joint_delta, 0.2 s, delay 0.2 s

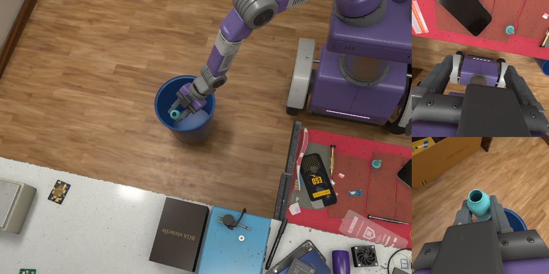R joints 43 61 -18 84 0 -26 -21, 424 -654 526, 45 -57 -69, -54 -79 30, 34. L joints -28 32 -11 86 -14 69 24, 480 66 868, 0 0 -100, 0 -100 0, 94. Torso joints 19. Camera 903 -308 1762, -31 -17 -93, -24 97 -9

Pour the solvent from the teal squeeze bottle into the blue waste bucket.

R612566517378363561490498
